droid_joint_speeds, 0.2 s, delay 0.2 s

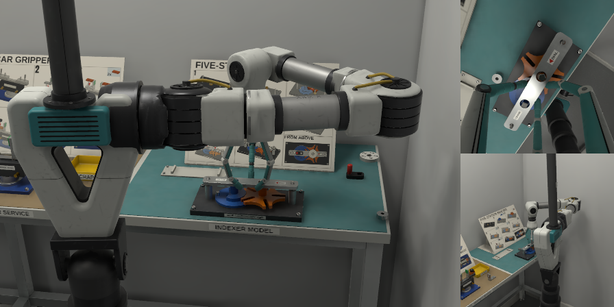R joints 82 92 -76 134 -89 92 51, 298 -331 67, -2 0 -100, -99 16 2, 39, tips 0 -30 199, 21 13 199, -20 13 199. Torso joints 314. Base. Camera -999 -286 766, 90 0 -43, -1 -100 -2

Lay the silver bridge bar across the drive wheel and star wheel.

[-0.04, 0.00, -0.03, -0.01, -0.05, -0.05, -0.01, 0.86, 0.000, 0.000, 0.000, 0.000, 0.000, 0.000, 0.000, 0.000, 0.000, 0.000, 0.000, 0.000, 0.00]
